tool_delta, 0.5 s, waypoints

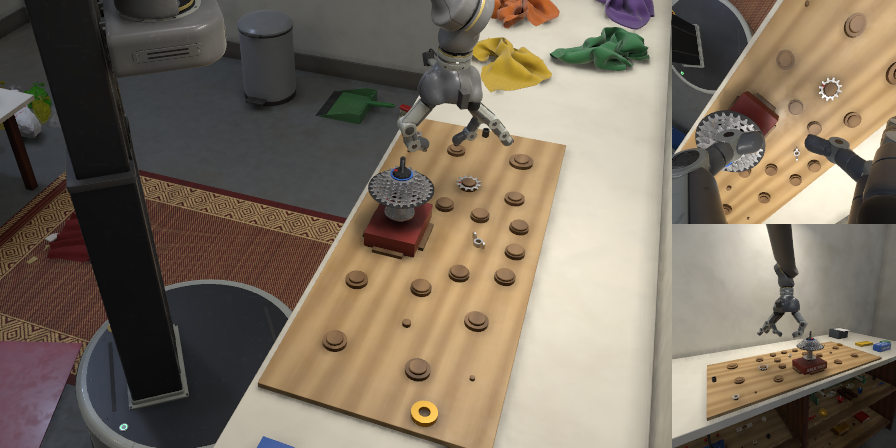R 193 756 1151, -4 100 4, 96 3 29, 48, tips 0 -37 158, 30 125 157, 0 35 160, -30 124 157. Base. Camera 924, 0 64 77, 100 1 0

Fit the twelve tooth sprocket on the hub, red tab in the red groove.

R544600606497494474501t500500500i500500500m500500500r500500500 B500500500
